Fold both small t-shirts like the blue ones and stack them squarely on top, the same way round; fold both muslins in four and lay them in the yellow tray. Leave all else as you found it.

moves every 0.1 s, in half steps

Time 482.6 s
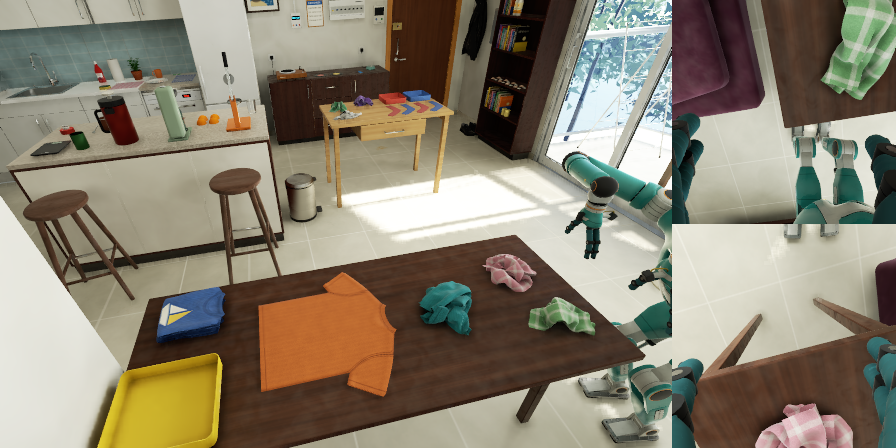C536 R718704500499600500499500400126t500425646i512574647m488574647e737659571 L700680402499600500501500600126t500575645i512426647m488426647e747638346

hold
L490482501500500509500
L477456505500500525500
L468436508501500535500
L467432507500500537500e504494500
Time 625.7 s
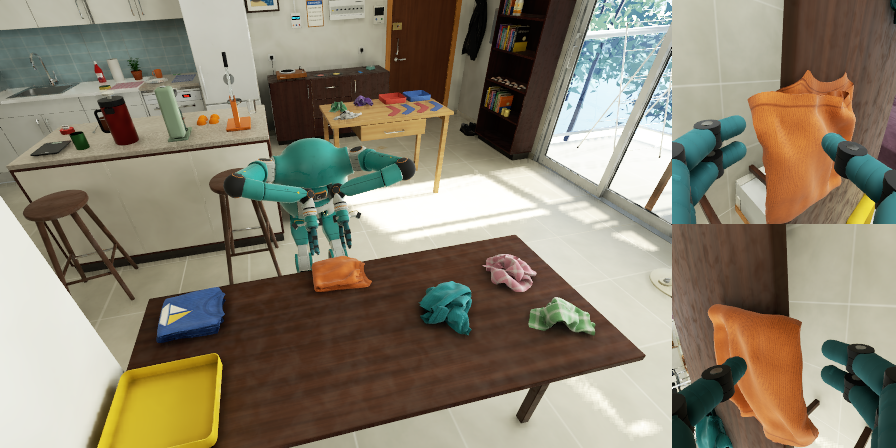C536 R469725527515569429486572568060t500461646i512538646m488538647e396656544 L501725533515569429514428432060t500539645i512462647m488462646e565663579

R499520511469500494500 L497520510468500492500
R499520511469500494500 L497520510470500493500
R501510507480500496500 L499512506481500497500
hold
R500500500
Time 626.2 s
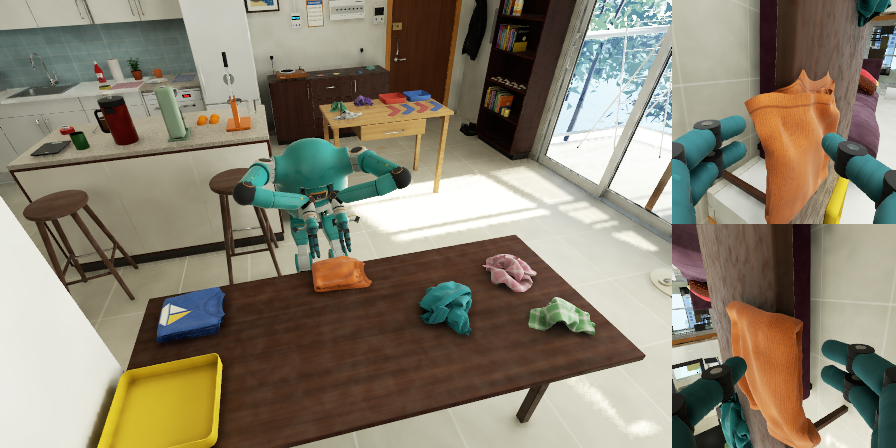C536 R469728528517553417490585552060t500461646i512538646m488538647e403663541 L501728535517553417511415448060t500539645i512462647m488462647e560670575

hold
hold
hold
R500510500t500494500i500506500m500506500 L499512502t500509500i500492500m500492500
R500522500 L499524502t500510500i500490500m500490500
R500526500 L499530502e494518494
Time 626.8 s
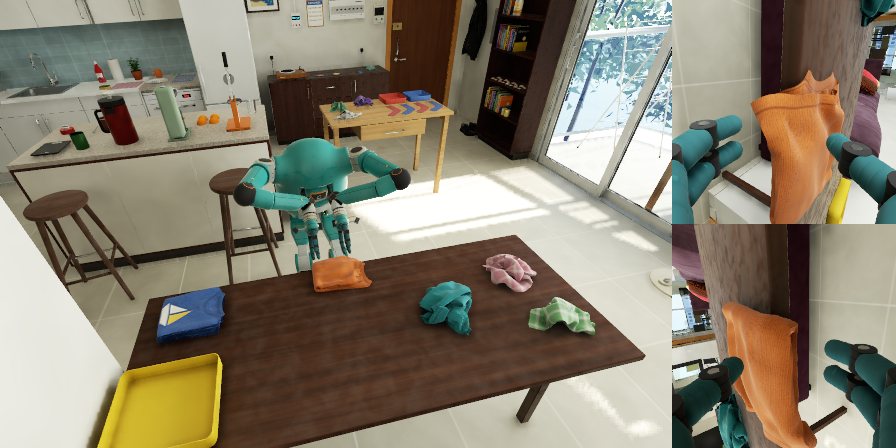C536 R469730528517553417489585552067t500457646i512541646m488541647e403664541 L501730535518553417511415448072t500545645i512457647m488456647e560672574

R502524501 L499528502e489514494
R500524500 L499528502
R501524498 L498526499
R503516486 L503516486
R506506473 L506506473
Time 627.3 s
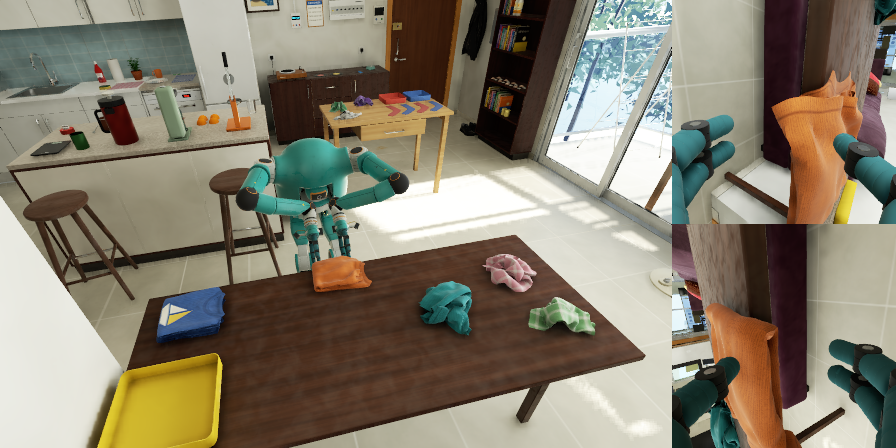C536 R469736527517553417489585552071t500455646i512543646m488543647e405669540 L501737534518553417511415448079t500549645i512452647m488452647e559676573

R507500467 L507500467
R507498467 L507500467
R505498466 L508500465e507490504
R505500466 L508500465e505488503
R507500467 L507500467
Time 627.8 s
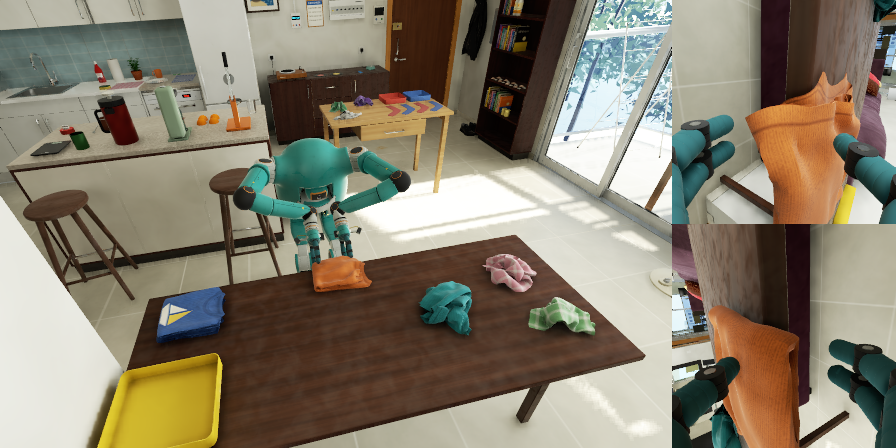C536 R471736518517553417490585552071t500455646i512543646m488543647e402668541 L503737525518553417511415448080t500549645i512452647m488452647e560674574

R506500472 L507500470
R503500481 L504500480
hold
hold
hold
hold
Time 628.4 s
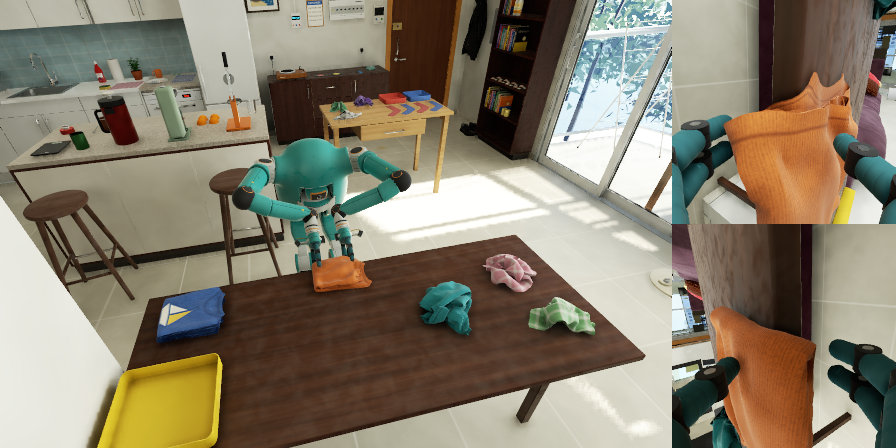C536 R472736514517553417490585552071t500455646i512543646m488543647e401668541 L504737521518553417511415448080t500549645i512452647m488452647e561674575

Rt500505500i500495500m500495500 Lt500494500i500504500m500505500
R500498500 L500496500
R500496500t500505500i500495501 Li500505500m500505500
R500496500t500505500i500495501m500495500 L500494500t500495500i500505500m500505500
R500496500t500505500i500495500m500495500 L500494500t500496500i500505500m500505500
R500496500t500505500i500495500m500495500 Lt500495500i500505500m500505500
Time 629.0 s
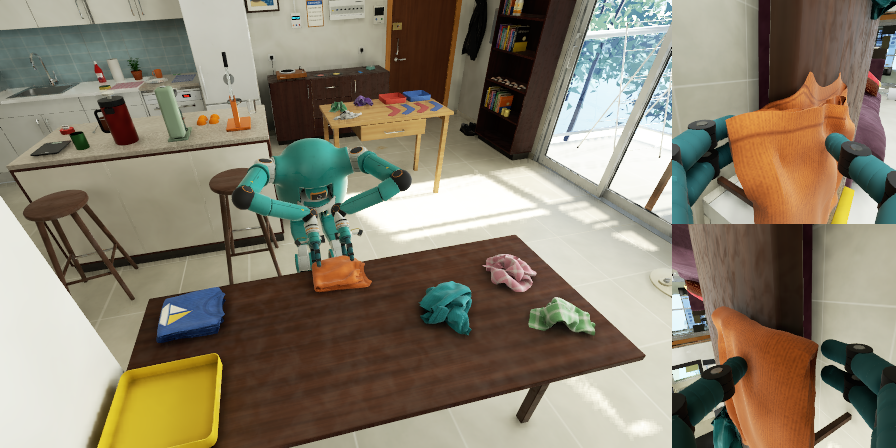C536 R472735514517553417490585552057t500462646i512537647m488537647e401667541 L504736521518553417511415448065t500541645i512458647m488459646e561673575

R500496500t500505500i500495500m500495500 L500496500t500495500i500505500m500505500
Rt500505500i500495500m500495500e506490501 L500496500t500495500i500505500m500505500
R500496500t500505500i500495500m500494500 L500494500t500495500i500505500m500505500
Rt500505500i500494500m500494500 L500494500t500495500i500505500m500505500
R500496500t500505500i500494500m500494500 L500494500t500495500i500505500m500505500
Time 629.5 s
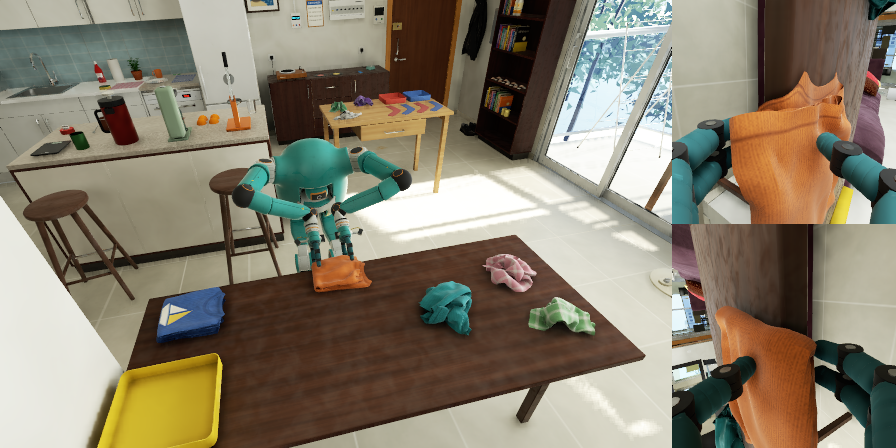C536 R472734514517553417490585552043t500469646i512530647m488530647e401665541 L504735521518553417511415448052t500534645i512465647m488466647e562673575

Rt500506500i500494500m500494500 L500496500t500495500i500505500m500505500
R501496498t500506500i500494500m500494500 L501496498t500495500i500505500m500505500
Rt500506500i500494500m500494500 L501496498t500495500i500506500m500505500
R500496500t500506500i500494500m500494500 L500494500t500495500i500506500m500505500
Rt500506500i500494500m500494500 Lt500496500i500506500m500505500
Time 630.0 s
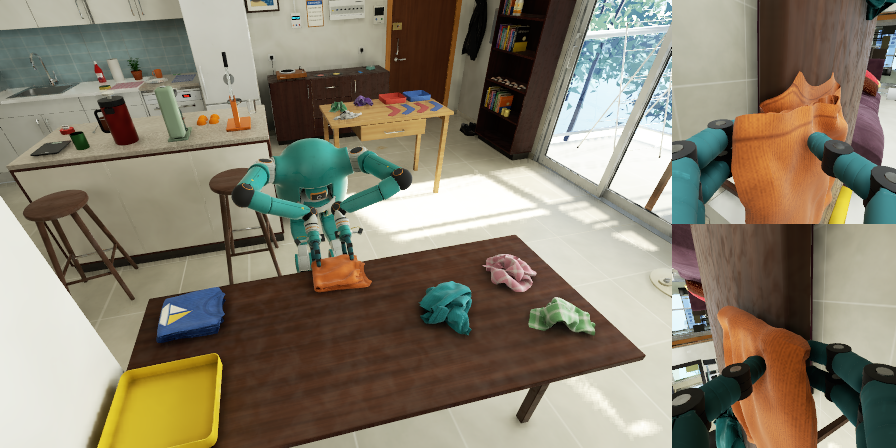C536 R472734514517553417489585552026t500478646i512521647m488521647e401665541 L504734521518553417511415448037t500527645i512473647m488472647e562672575

R500498500t500506500i500494500m500494500 L500498500t500496500i500506500m500505500
Rt500506500i500494500m500494500 Lt500496500i500506500m500505500
Rt500506500i500494500m500494500 Lt500496500i500506500m500505500
Rt500506499i500494499m500493499 Lt500496500i500506500m500505500
Rt500507499i500494499m500493499 Lt500496500i500506499m500505500
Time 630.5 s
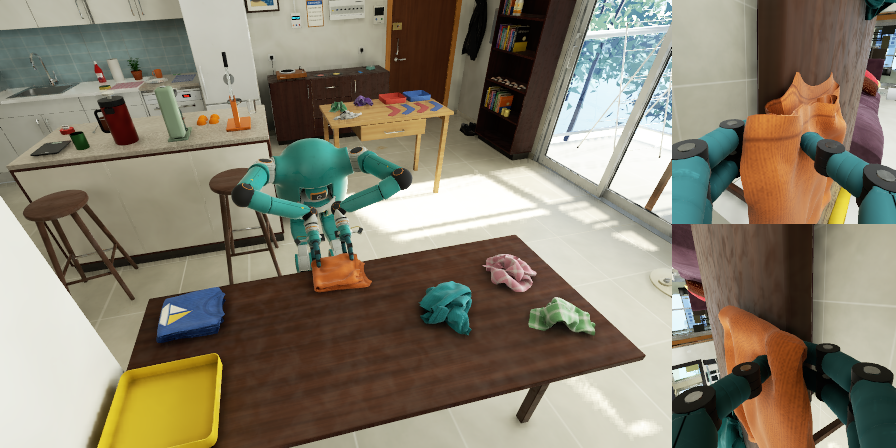C536 R472733514517553417489585552012t500485646i512514647m488514647e401665541 L504733521518553417511415448024t500521645i512481647m488479647e562672575

Rt500507499i500494499m500493499 Lt500496500i500506499m500505500
Rt500502499i500494499m500493499 Lt500496500i500506500m500505500
Ri500494499m500497499 Lt500496500m500505500
Ri500493499 Lt500496500i500505500m500505500
Lt500496500i500506500m500505500
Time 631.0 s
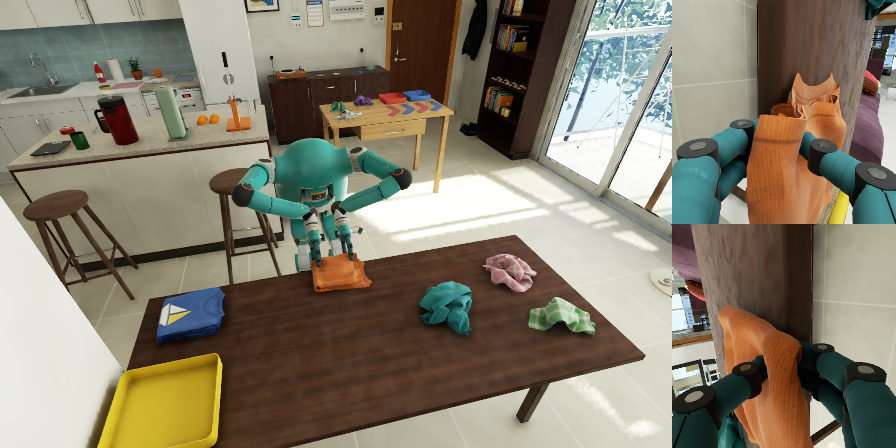C536 R472733514517553417489585552010t500484647i512510647m488513648e401665541 L504733521518553417511415448012t500516645i512488647m488486647e562672575

Rt500503499i500498499m500497499 Lt500495500i500506500m500506500
Rt500508497i500495497m500493497 Lt500495500i500506500m500506500
Ri500494497 Lt500494500i500507499m500506500
Rt500508497 Lt500493499i500508499m500507499
Rt500508497 Lt500498499i500504499m500508499
Rt500509497i500493498m500493498 Lt500496498i500505498m500504498
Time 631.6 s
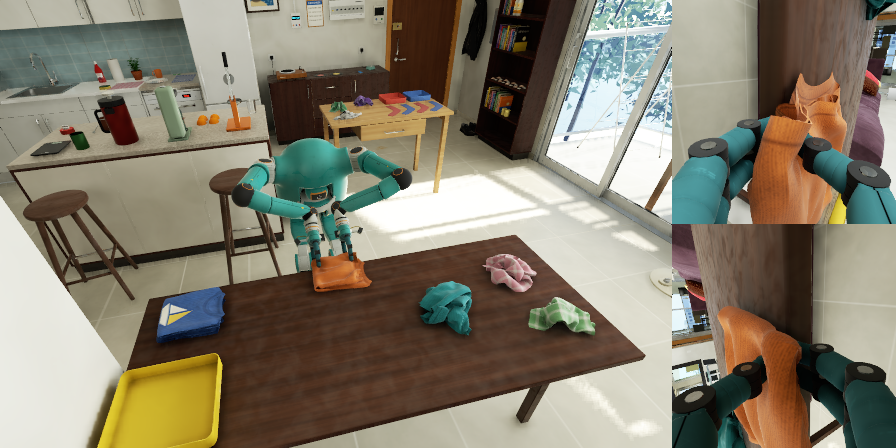C536 R472733514517553417489585552009t500485646i512510647m488512647e401665541 L504733521518554417511416448006t500514647i512491649m488491649e562672575

Rt500510496m500492497 Lt500490496i500509496m500508496
Lt500485494i500512495m500511495
Rt500507497i500495498m500493498 Lt500482492i500515493m500514494
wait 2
R501498498502500501500i500494498 L500496496500500500500i500514494
R500484496508500502500t500509497 L501482494506500501500e506478506
R499468493514500503500i500493497m500492497 L502468492514500503500e510458510
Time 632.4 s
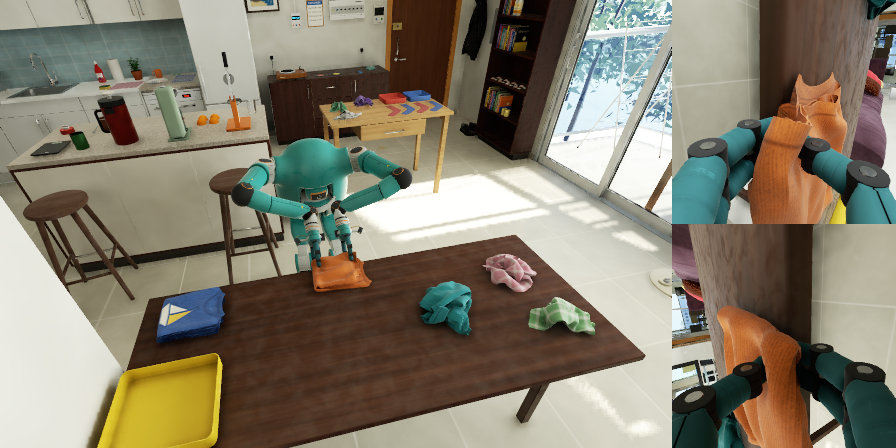C536 R472732514517555418489583554008t500485646i512510647m488511647e401663541 L504732521517555419511417446003t500512646i512492648m488492647e562670576

R500460491519500503500 L502460492519500503500
R501464494522500505500 L501462494520500504500
R501460494520500504500t500509496 L502460492520500504500
R501462494520500504500t500510496i500492497m500492497 L501462494520500504500
R501460489523502504500t500511496i500491497 L501460489522500505500
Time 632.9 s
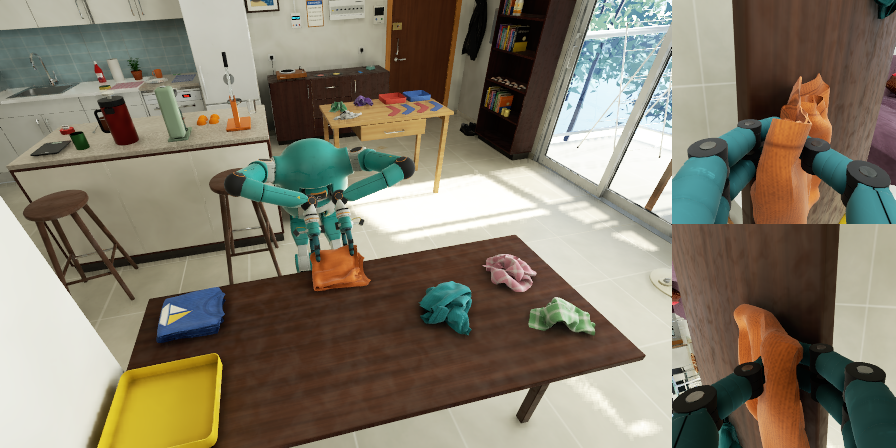C536 R472722512514570430485572568007t500486646i512510647m488510647e395653545 L504722519515570430514428432003t500511646i512492648m488492647e565660579

R501458485525502505500t500512495i500491496m500491496 L501458487524500506500
R502456483525500505500i500490496 L504456484525500505500e495464509
R502458483525500505500t500513494i500489495m500490495 L504456484525500505500
R504456484525500505500m500489495 L502456483524500506500
R503458486525500505500t500513494 L501458485526500507500
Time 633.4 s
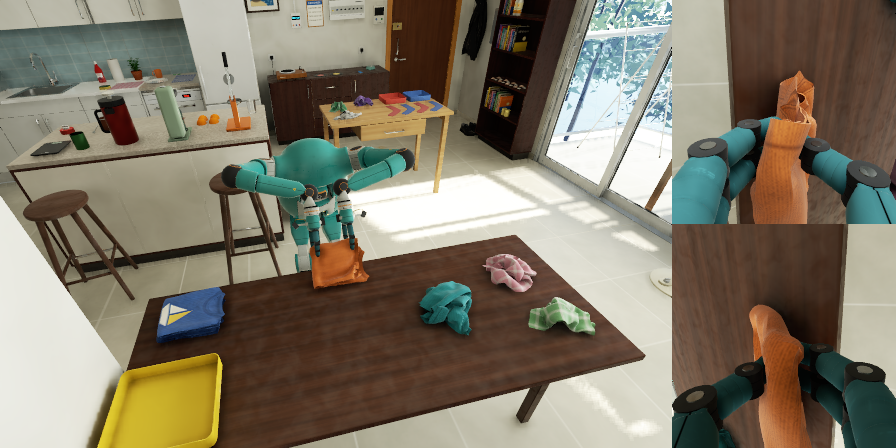C536 R473711509511584447483554583006t500487645i512510647m488510647e394646547 L505711515511584447517446418002t500511646i512491648m488492648e564652581

R504456484525500505500m500489496 L503458486525500505500
R502458483525500505500i500488495 L504456484525500505500
R502458483524500506500 L502456483525500505500
R501458485522500505500 L501458485524500506500
R502458488520500504500e528486504 L502458488520500504500
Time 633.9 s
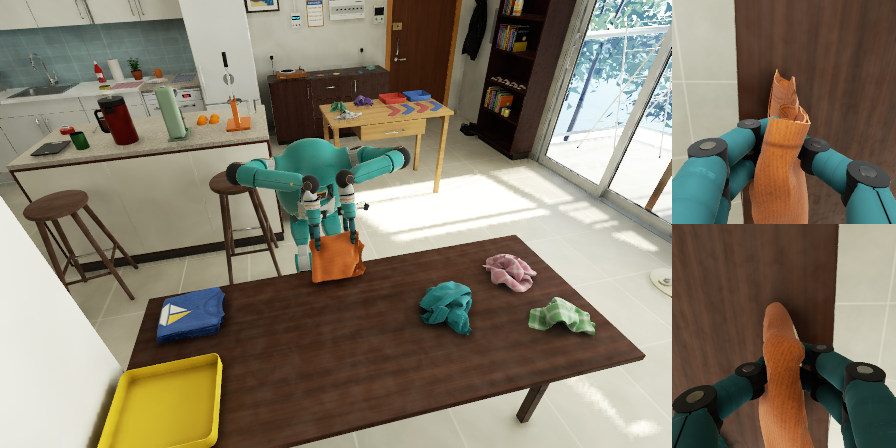C536 R474700505507594468480533592006t500487645i512510647m488511647e399644547 L505700512507595468519468407002t500511646i512491648m488491648e558649579

R502456492519502503500 L503456490517500502500
R501454494516502504500 L501454494515500501500
R501456494514500503500 L501456494516500504500
R500458491514500503500 L500456491516500504500
R502456492516500504500 L502456492515500501500
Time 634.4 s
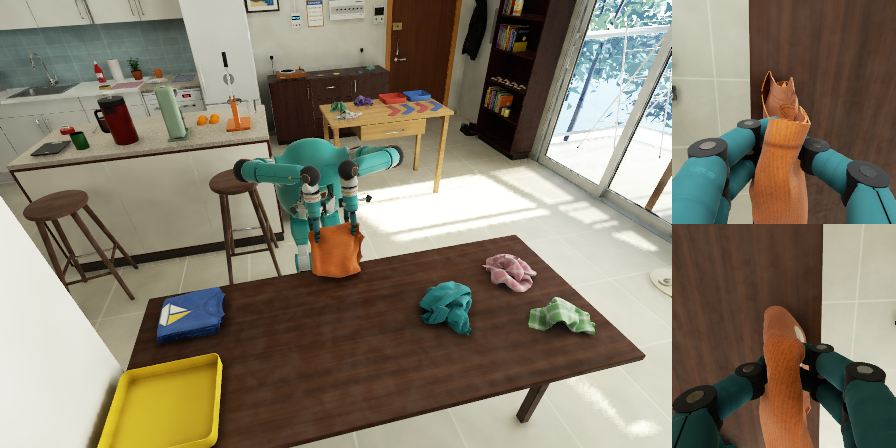C536 R474688503503598483480517596006t500487645i512510647m488511647e407642548 L506688510503599483520483403002t500511646i512491648m488491648e550646576

R501456494516500504500 L501456494515500501500
R501460494514500503500 L501460494514500503500
R500476496 L500476496
R501492498
R500498500500502500500
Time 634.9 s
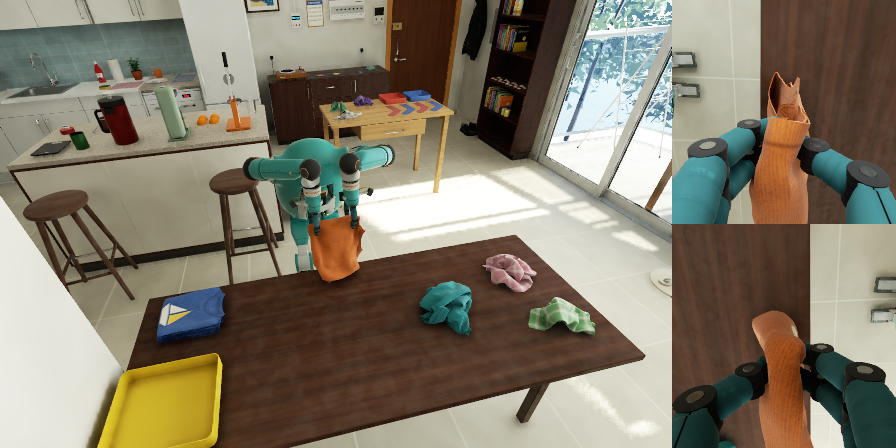C536 R474680502501600493479507597006t500487645i512510647m488511647e415641549 L506680509502600493520493402002t500510645i512491648m488491648e542643574

hold
L500500500502500501500
hold
L500500500
hold
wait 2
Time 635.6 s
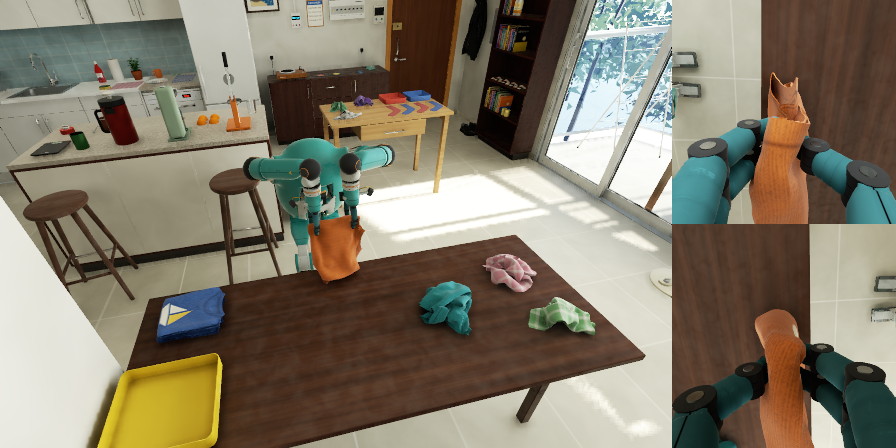C536 R474680502501600493480507598006t500487645i512510647m488511647e416641549 L506680509501600493520493402002t500510645i512491648m488491648e542643574

R496498520503500499500 L496498520
R491496541504500500500e468484505 L491496541503500499500
R491494550 L490492552
R491494550504500502500 L490492552504500500500
R489496549504500500500 L491496550
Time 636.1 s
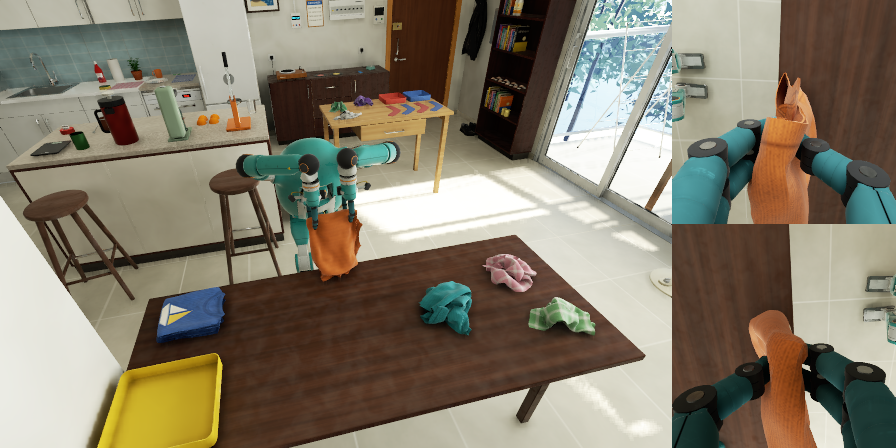C536 R472679512501600495480505598006t500487645i512510647m488510647e408638550 L504679519502600495520495402002t500510645i512491648m488491648e548642578

R491496545504500500500 L492496544504500502500
R494496528 L494496527
L497498510
hold
hold
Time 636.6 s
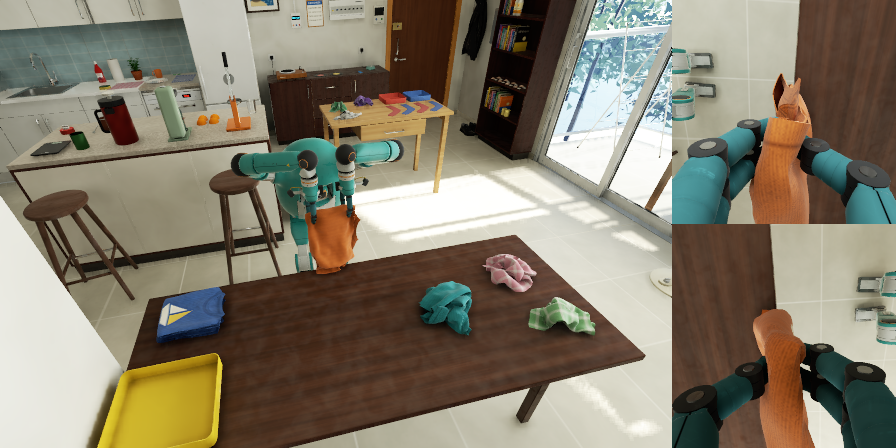C536 R471678518501600496480504598006t500487645i512510647m488511647e404637551 L503678525501600496520496402002t500510645i512491648m488491648e552641579

hold
R502500501
hold
R503500499
hold
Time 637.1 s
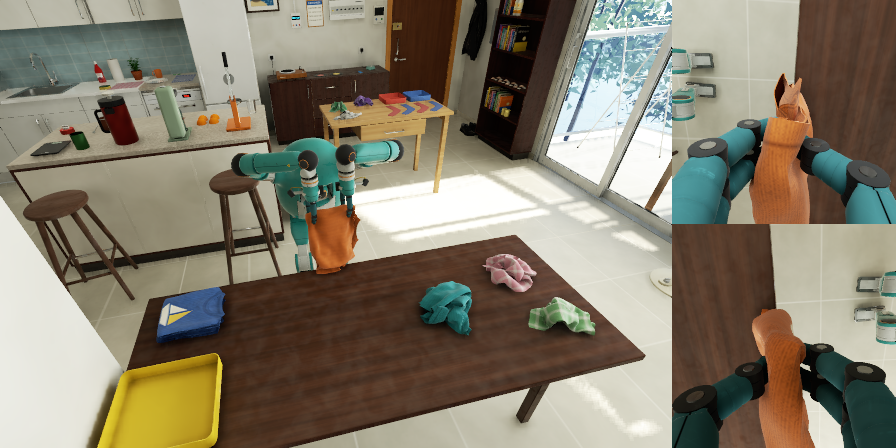C536 R471678518501600496480504598006t500487645i512510647m488510647e405637551 L503678525501600496520496402002t500510645i512491648m488491648e552641579

hold
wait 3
B501498500
B502495500
B504493500
B505490500
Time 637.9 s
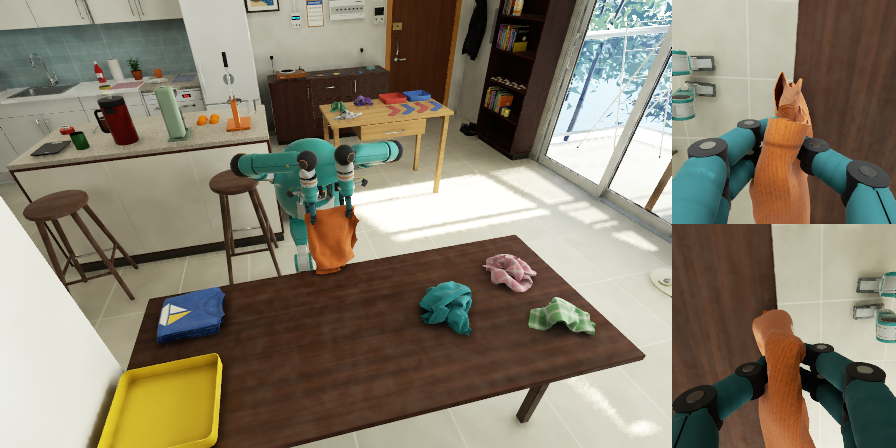C536 R470678517500600496480504598006t500487645i512510647m488510647e403637549 L501678524501600496520496402002t500510645i512491648m488491648e550641578

B505488500
L500500500 B506486500
B507483500
R500500500 B509481500
B510479500
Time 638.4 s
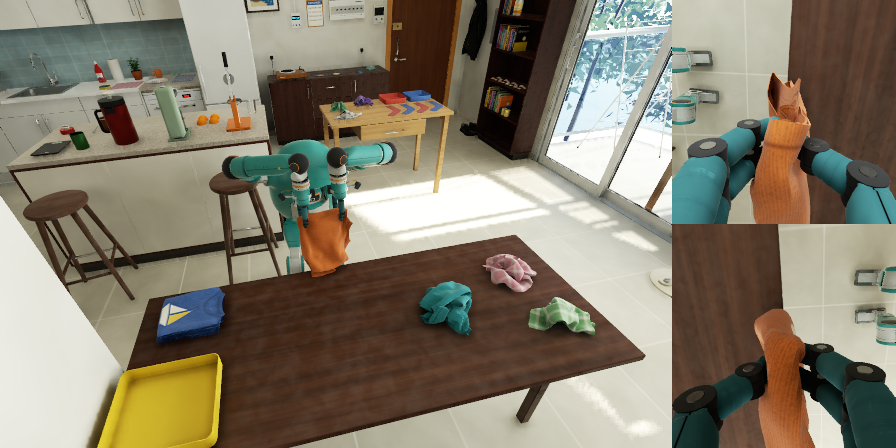C536 R462678512500600496480504598006t500487645i512510647m488510647e396637544 L494678518501600496520496402002t500510645i512491648m488491648e543641573

B511476500
B511474500
B512473500
B513471500
B514469500
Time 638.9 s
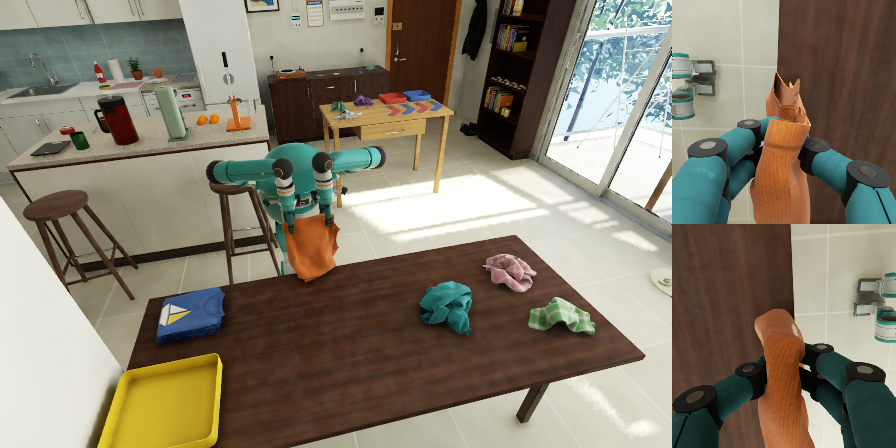C536 R450678503500600496480504598006t500487645i512510647m488510647e384637535 L481678509501600496520496402002t500510645i512491648m488491648e530641564

B514468500
B515466500
B516465501
B516464501
B517463500
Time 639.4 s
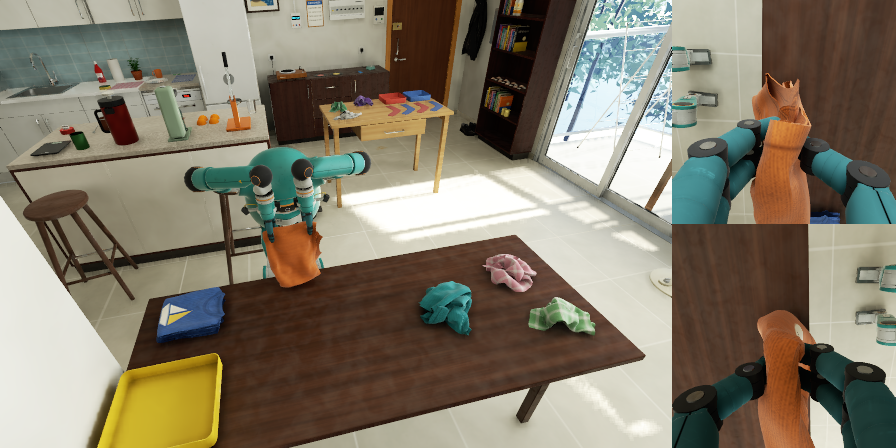C536 R434678491500600496480504598006t500487645i512510647m488510647e368637523 L465678498501600496520496402002t500510645i512491648m488491648e514641552

B517461500
B517460500
B518460500
B518460500
B518460500
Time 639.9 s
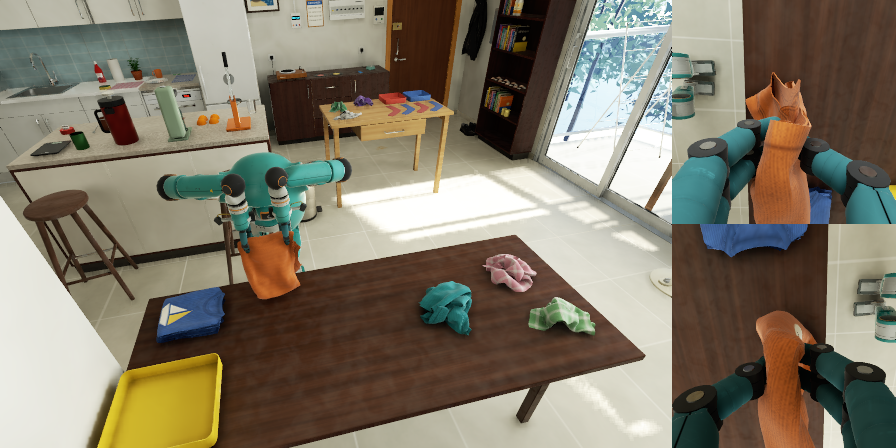C536 R415678477500600496480504598006t500487645i512510647m488510647e348637510 L446678484501600496520496402002t500510645i512491648m488491648e495641539

B518460500
B518460500
B518460500
B518460500
B517460500
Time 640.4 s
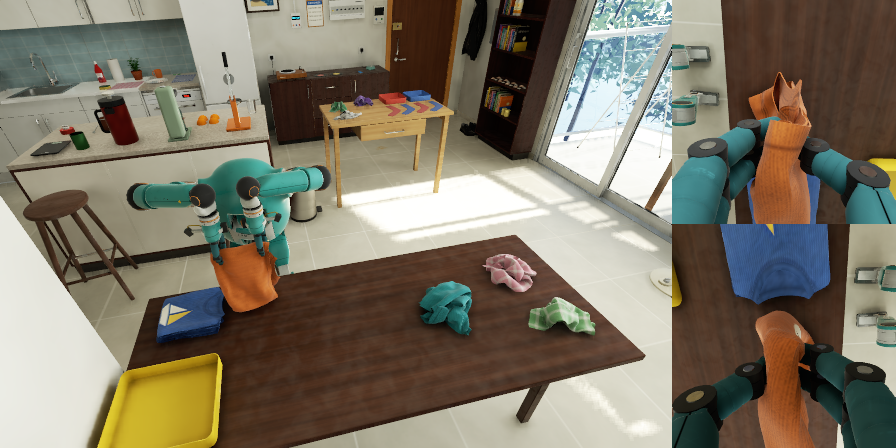C536 R395678463500600496480504598006t500487645i512510647m488510647e329637496 L427678470501600496520496402002t500510645i512491648m488491648e476641525

B517461500
B517462500
B517463500
B516465501
B515466501
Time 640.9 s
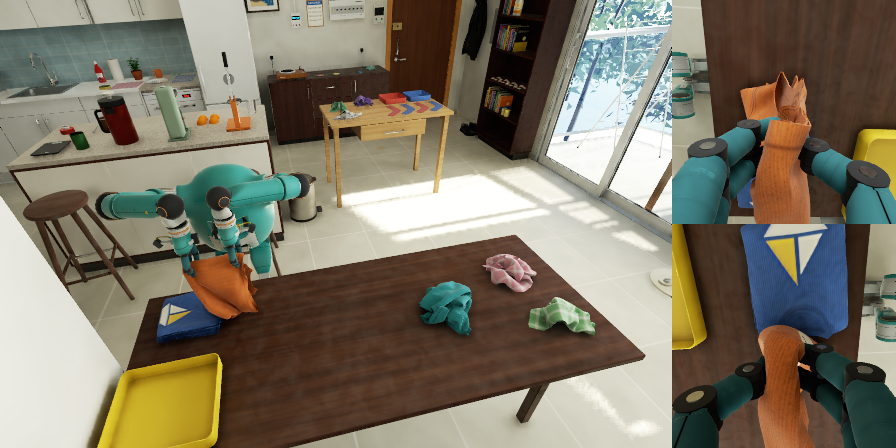C536 R377678450501600497480504598006t500487645i512510647m488510647e311637483 L409678457501600496520496402002t500510645i512491648m488491648e458641512

B514467500
B514468500
B514470500
B513472500
B512474500
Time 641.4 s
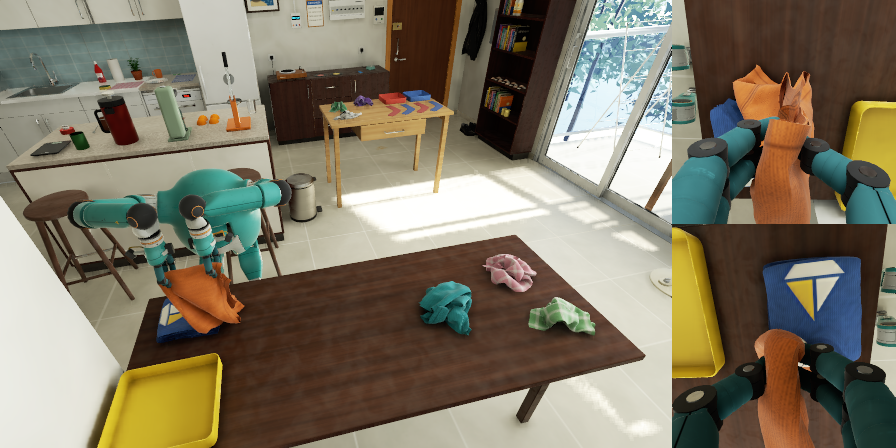C536 R362678439501600497479503598006t500487645i512510647m488510647e296637472 L394678446501600496520496402002t500510645i512491648m488491648e443641501

B510476500
B509478500
B509480500
B508482500
B507484500
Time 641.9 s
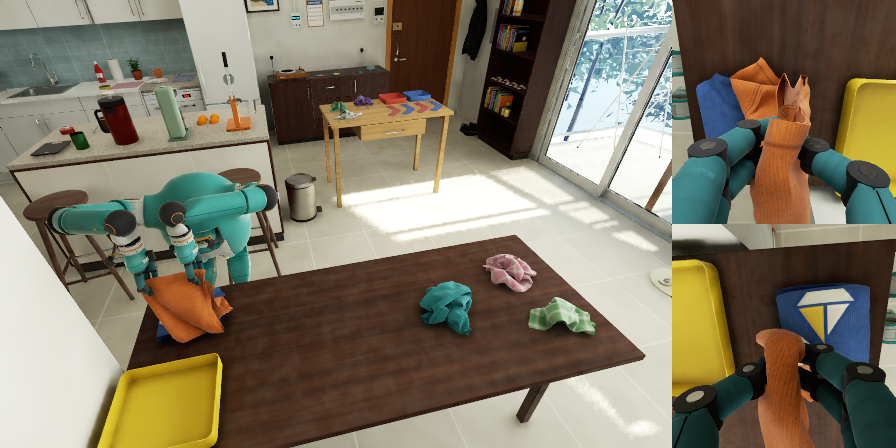C536 R352678432501600497479504598006t500487645i512510647m488510647e286637465 L384678439501600496520496402002t500510645i512491648m488491648e433641494

B506487500
B505490500
B504492500
B502494500
hold
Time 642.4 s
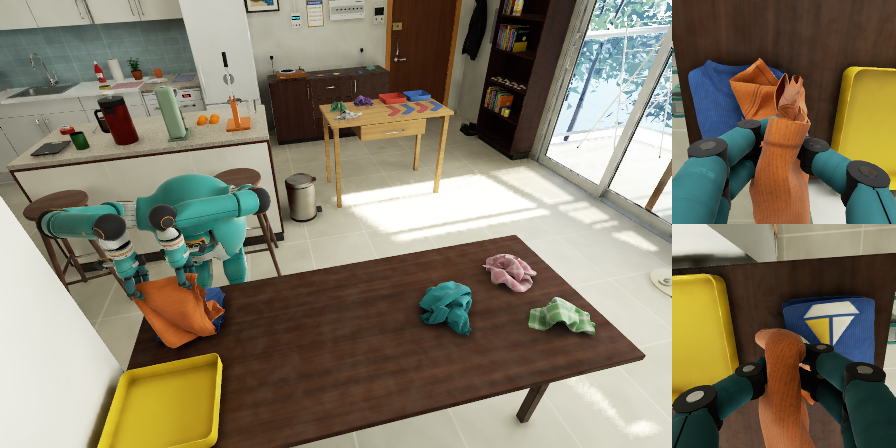C536 R348678428501600497479503598006t500487645i512510647m488510647e281637461 L379678435501600496520496402002t500510645i512491648m488491648e428641490

hold
hold
hold
hold
hold
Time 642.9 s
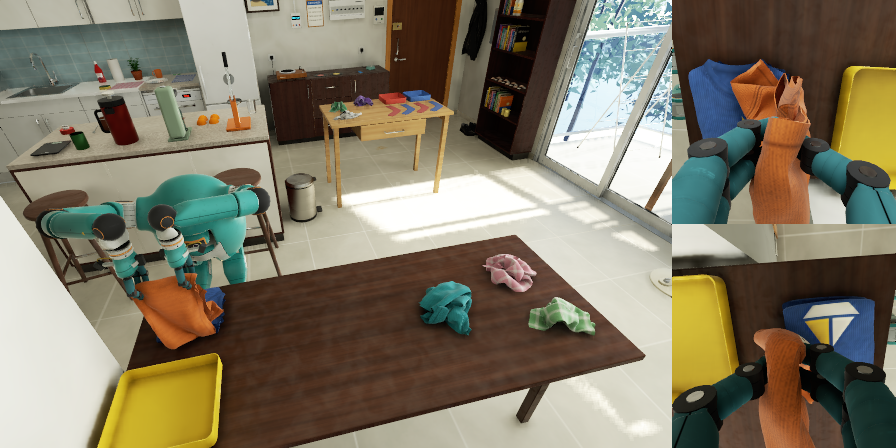C536 R347678429501600496479504598006t500487645i512510647m488510647e281637461 L379678435501600496520496402002t500510645i512491648m488491648e428641490

hold
hold
hold
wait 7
R496500523 L496500523
R491502545 L491502545
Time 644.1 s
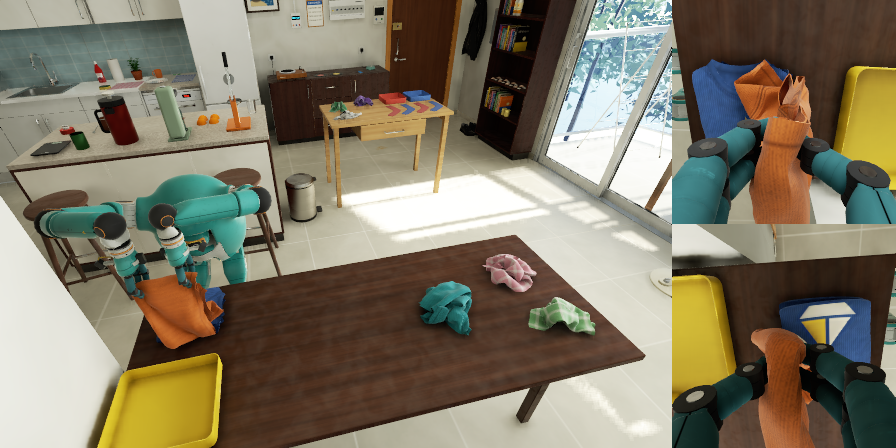C536 R347679432500600496479504598006t500487645i512510647m488510647e280637461 L378678438501600496520496402002t500510645i512491648m488491648e429641491

R490500556502500501500 L488500555502500501500
R489500553 L488500555
R490500552503500499500e475488509 L491502554
R491502554e474488511 L491502554503500499500
R490500556e479490509 L489500553
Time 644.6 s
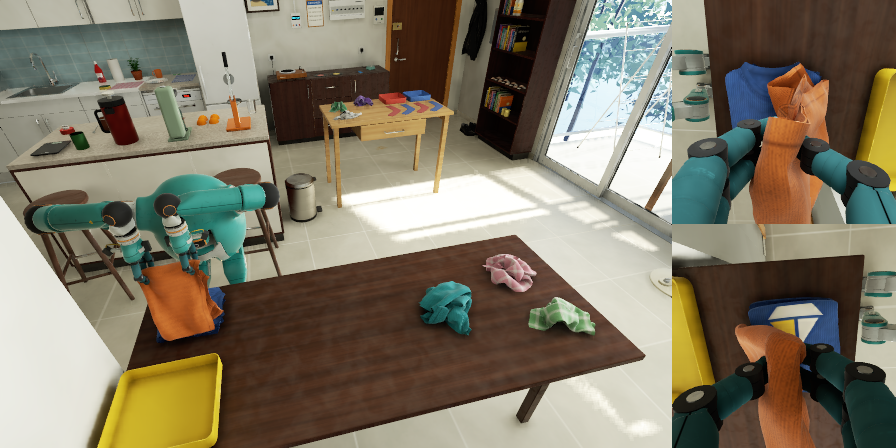C536 R344679447500600497479503598006t500487645i512510647m488510647e272634463 L375679453501600497521497402002t500510645i512491648m488491648e435639495

R491500554504500500500e482492508 L489500553504500500500
R490500552 L489500553
R489502553 L489502553
R489500553 L489502553502500501500
R491500554 L489500553
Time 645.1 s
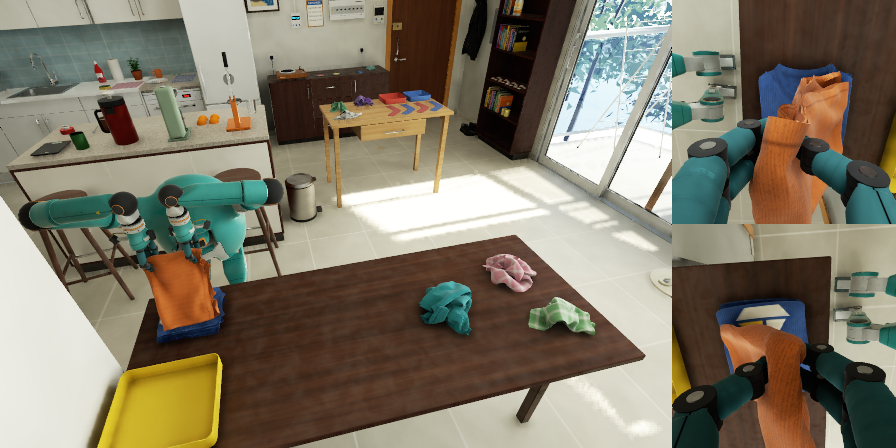C536 R341679461500600499480501598006t500487645i512510647m488510647e267632465 L372679468500600499521498402002t500510645i512491648m488491648e439638499

R491502554503500499500e487488511 L490500552
R491502550 L491504550
R493510533 L493510533504500502500
R498518512502500501500 L498518512
R500524500 L500522500
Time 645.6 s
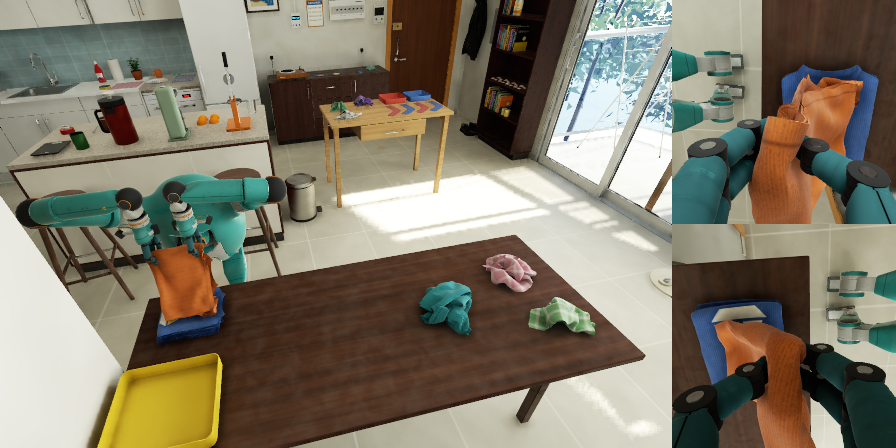C536 R339682470500600500480500598006t500488645i512510647m488510647e265631467 L371682477500600500520500402002t500510645i512491648m488491648e441637501

R500524500 L500524500
R501524503 L499524502
R501520503 L501522503e502502501
R500512500
L500504500
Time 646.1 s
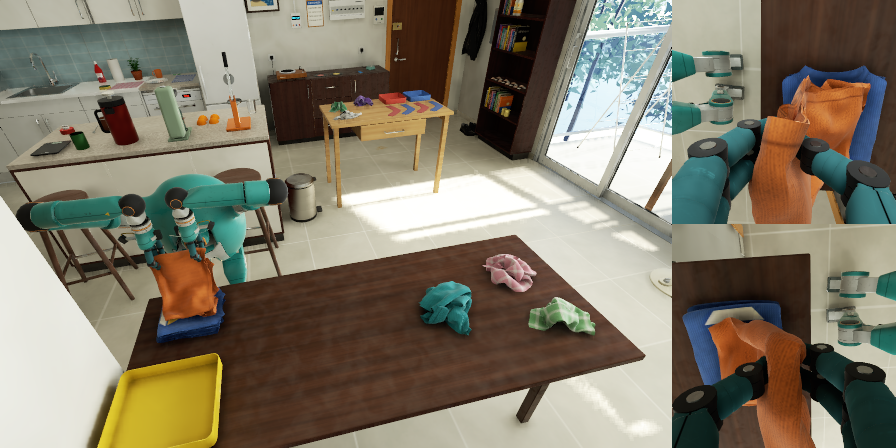C536 R339687470500600500480500598006t500488645i512510647m488510647e265633465 L371687477499600500520500402002t500510645i512491648m488491648e442639500

hold
L500500500
hold
hold
R498500499
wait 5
R498494508 L499492506
R497486514 L497486514
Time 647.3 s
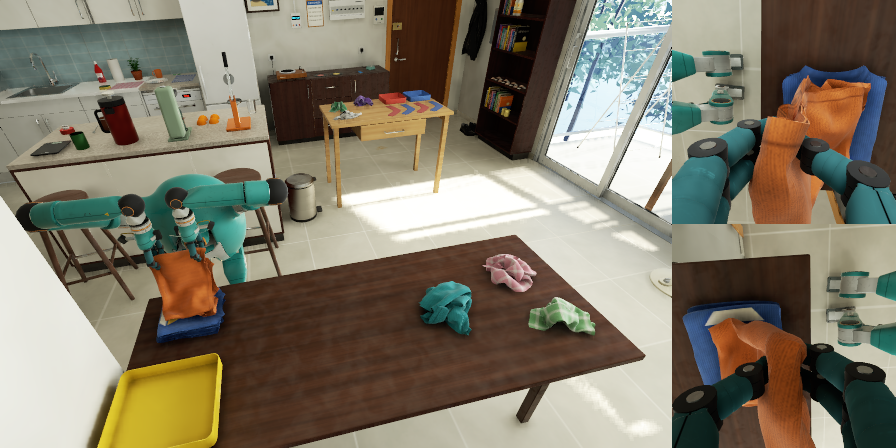C536 R339686470500600500480500598006t500488645i512510647m488510647e265633466 L371686477499600500520500402002t500510645i512491648m488491648e442639501

R497482519 L497482519
R497482519 L498484517
R498482517 L496484516
R499484515 L496484516
R498490517e501502498 L496488516
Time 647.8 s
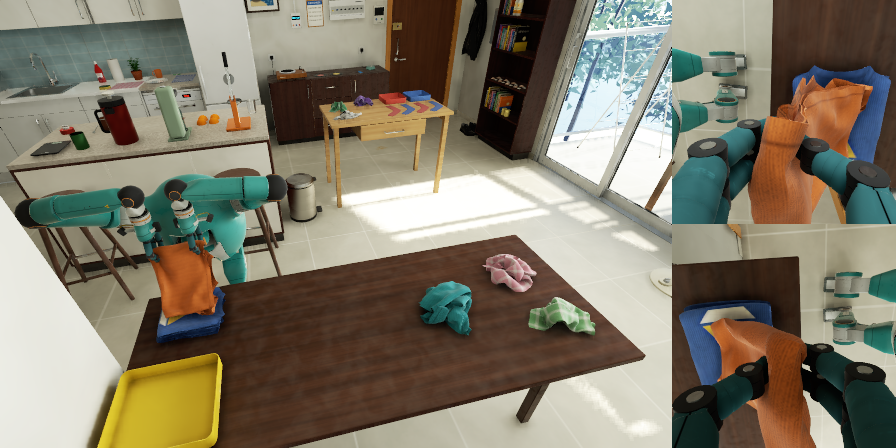C536 R338682475500600500480500598006t500488645i512510647m488510647e264631467 L370682482500600500520500402002t500510645i512491648m488491648e441636502

R496494516e501508494 L497494514
R497498514 L497498514
R497498514 L497498514
R499498515 L499498515
R499496515 L497498514
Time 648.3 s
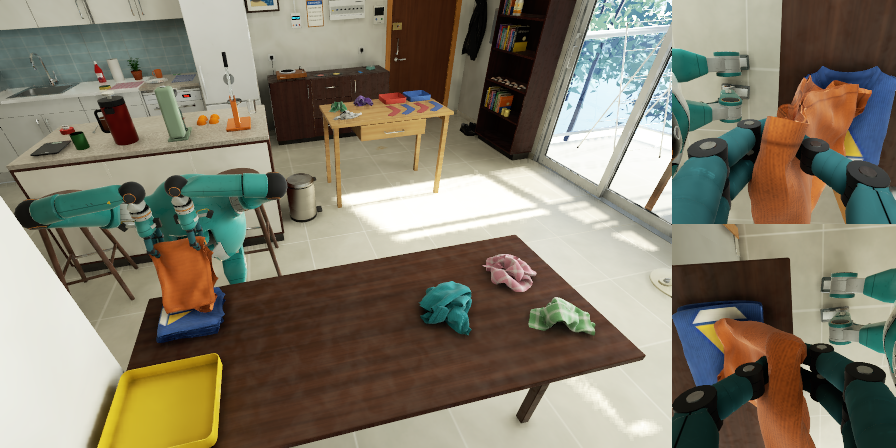C536 R337681479500600500480500598006t500488645i512510647m488510647e264631467 L369681486500600500520500402002t500510645i512491648m488491648e441635503

L498498508
hold
hold
hold
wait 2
R497496510 L499496511
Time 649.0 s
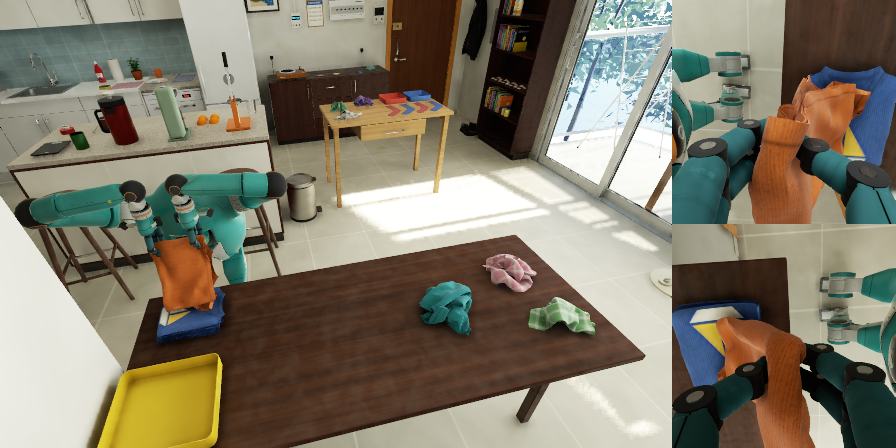C536 R337681480500600500480500598006t500488645i512510647m488510647e264631467 L369680487499600500520500402002t500510645i512491648m488491648e441634503

R496492520 L496492520
R495488525 L494488527
R496492523e502500501 L495492522
R498506508e504516489 L498506508
R501520494 L501520494
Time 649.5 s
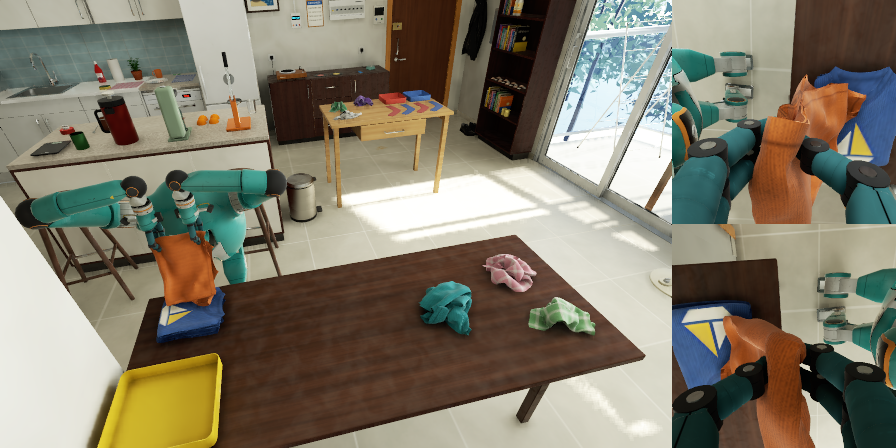C536 R336680485500600499480501598006t500488645i512510647m488510647e264631467 L368680492499600500520500402002t500510645i512491648m488491648e441633504

R503528486 L503528486
R503530486 L503530486
R502528488 L503528486
R501526485 L503526486
R504518477504500500500 L505518478503500499500
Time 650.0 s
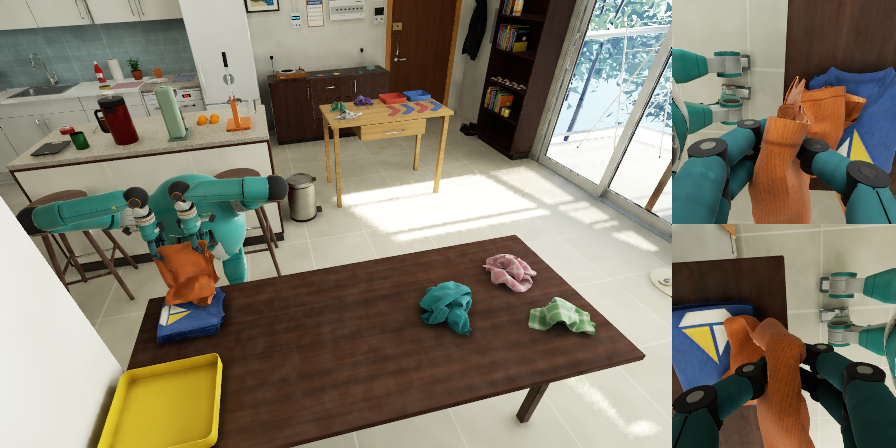C536 R337687481500600500480500598006t500488645i512510647m488510647e264636464 L369687487500600501520501402002t500510645i512491648m488491648e442637502

R506508469506500501500 L506508469504500500500
R506504464506500501500 L506502464506500501500
R506504464506500501500 L508502465506500501500
R508504465e505504496 L507502467504500500500e498506495
R508504465504500502500e506496501 L508504465504500500500e497504494
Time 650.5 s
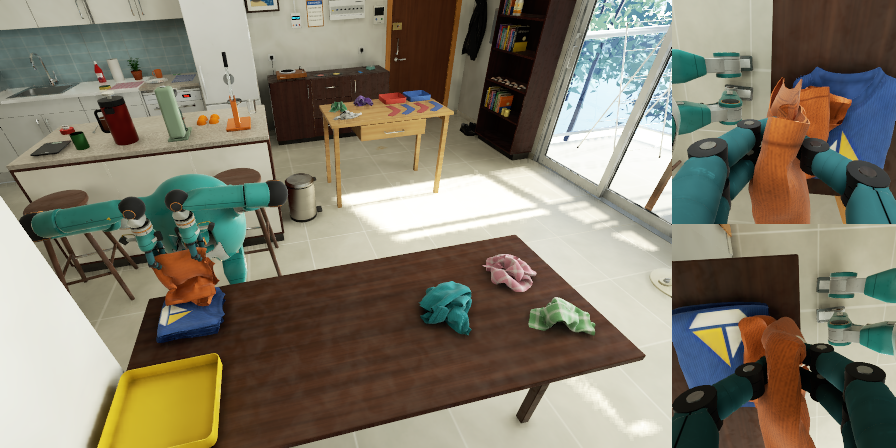C536 R338688471499600506480494598006t500488645i512510647m488510647e265640462 L370688478499600506520506402002t500510645i512491648m488491648e442640500

R507506463506500501500e508502498 L509506464506500501500
R507510458508500502500e509512491 L509512459508500502500
R508514456508500502500e514520487 L508514456508500502500
R507514458508500502500e516518488 L510514457508500502500
R509514459509500500500e515516490 L509512459508500502500
